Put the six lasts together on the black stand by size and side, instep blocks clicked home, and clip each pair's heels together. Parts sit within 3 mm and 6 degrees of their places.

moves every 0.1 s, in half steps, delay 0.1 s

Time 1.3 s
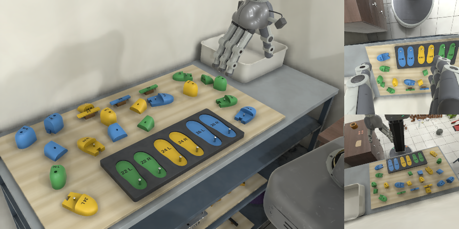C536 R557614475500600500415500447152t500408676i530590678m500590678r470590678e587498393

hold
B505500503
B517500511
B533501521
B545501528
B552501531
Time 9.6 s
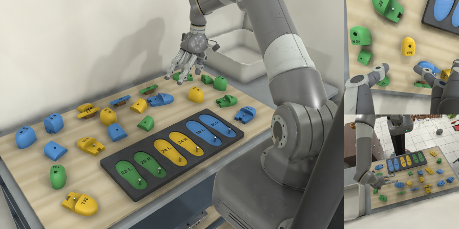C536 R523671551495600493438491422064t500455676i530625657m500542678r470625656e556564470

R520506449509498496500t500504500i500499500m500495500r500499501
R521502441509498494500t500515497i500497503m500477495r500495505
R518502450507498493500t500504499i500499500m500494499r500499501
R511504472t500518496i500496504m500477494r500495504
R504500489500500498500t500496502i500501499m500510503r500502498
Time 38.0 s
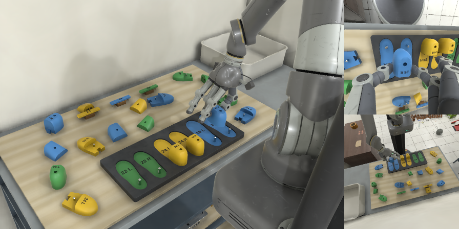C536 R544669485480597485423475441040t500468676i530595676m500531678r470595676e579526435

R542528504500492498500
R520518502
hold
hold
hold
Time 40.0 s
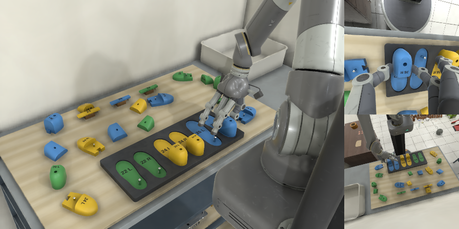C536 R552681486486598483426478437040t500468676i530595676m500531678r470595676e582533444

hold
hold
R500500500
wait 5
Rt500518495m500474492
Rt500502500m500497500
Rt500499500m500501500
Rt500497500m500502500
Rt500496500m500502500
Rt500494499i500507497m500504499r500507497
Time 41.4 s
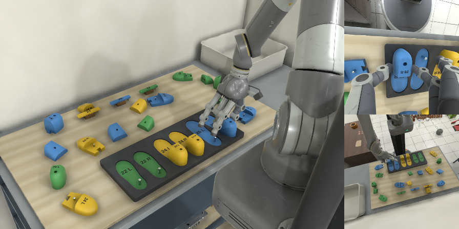C536 R552682486486598483426478437046t500465676i530595676m500535679r470595676e582533445

Ri500517491r500516491
Rt500497499i500521487m500502499r500517491
Rt500499500i500518488r500516490
Ri500513490m500499500r500514490
Ri500509492r500512491
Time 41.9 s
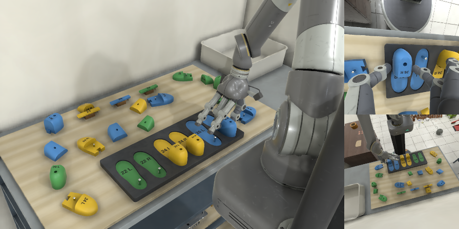C536 R552682486486598483426478437053t500461676i530617664m500537678r470614666e582533445

hold
Ri500503497
Ri500505496r500502498
Ri500505496
R500488498i500505496
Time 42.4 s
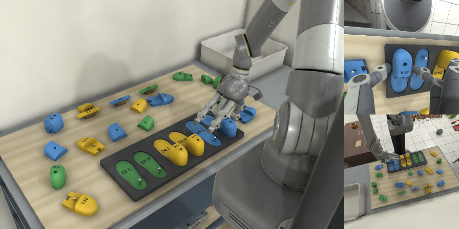C536 R552682486486598483426478437053t500461676i530622659m500537678r470624658e582533445

R500462500
R500440510i500501499
R502428535502498498500
R504438566503496496500
R506464599505494495500
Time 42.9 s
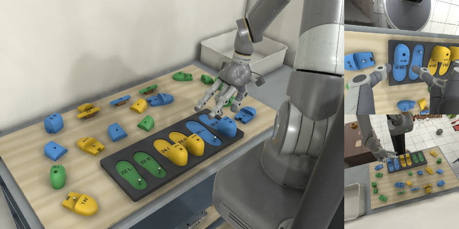C536 R552668491487598485426480436053t500461676i530625657m500537678r470625657e581528438

R506488621507492493500
R506500627507494493500
R509506626509494494500
R509512626509492494500
R508516628509492494500
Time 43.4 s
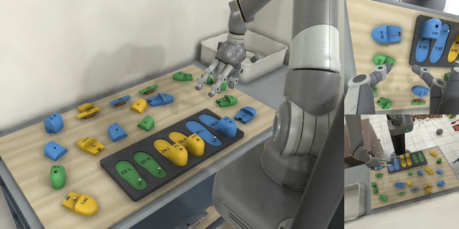C536 R554666524493599490430488430053t500461676i530625657m500537678r470625657e579538451

R508518628511494494500
R508518620511494494500
R506518609511494494500
R505516593509494496500
R503514570507496495500
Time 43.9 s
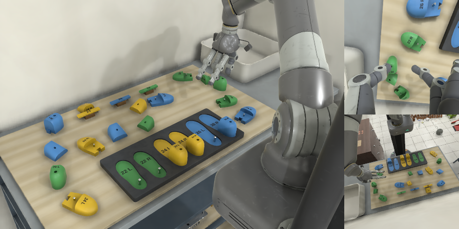C536 R555670556498600497434496425053t500461676i530625657m500537678r470625657e575559468

R504510545507498497500
R500504520
R501500504
hold
hold
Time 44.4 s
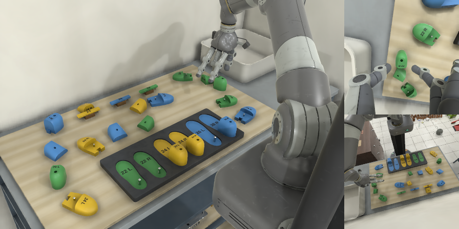C536 R556672564500600500435500424053t500461676i530625657m500537678r470625657e572569473

R500532500
R500560500500498500500
R500566500
R500548502
R500526500
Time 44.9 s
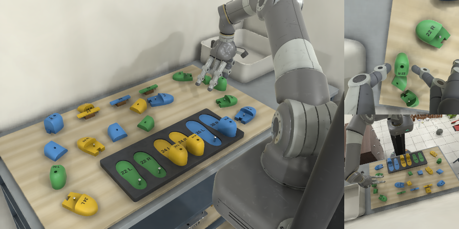C536 R556683564500600499435499424053t500461676i530625657m500537678r470625657e572574475

hold
hold
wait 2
Rt500504500m500496500
Rt500512500m500488500
Rt500512500
